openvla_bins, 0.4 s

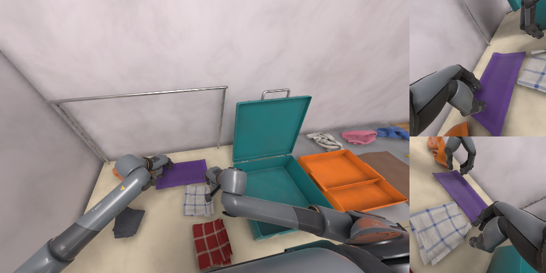R 35 222 617, 3 74 67, -44 -59 68, 26, tips 17 26 124, 25 68 125, 6 68 125, -14 68 121. L -191 171 668, 2 67 74, -45 66 -59, 26, tips 17 -26 123, 25 -68 124, 6 -68 124, -15 -69 121. Base. Head -10 45. Camera 682, 0 -71 -71

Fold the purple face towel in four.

133 139 120 121 120 113 69 128 128 128 128 128 128 128 128 128 128 128 128 144 122 137 126 165 167 99 128 133 128 128 123 128 128 123 128 128 123 128 128 128 128 128 128
